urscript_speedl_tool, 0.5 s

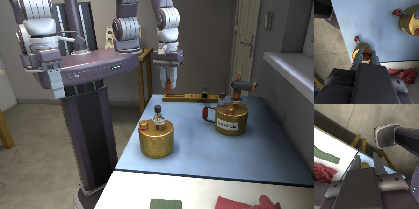R -296 214 583, 0 100 -1, -55 1 84, 38. L 29 272 762, -1 100 1, 90 1 -44, 25. Base. Camera 486, -2 42 91, 100 5 0

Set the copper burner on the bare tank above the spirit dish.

speedl(in_tool([0.001, 0.000, 0.000, 0.00, 0.00, 0.00]), a=5) # right
rq_move(151) # right
speedl(in_tool([-0.195, 0.006, 0.015, 0.00, 0.00, -0.91]), a=5) # left
rq_move(255) # left
set_base([0.000, 0.000, 0.000])
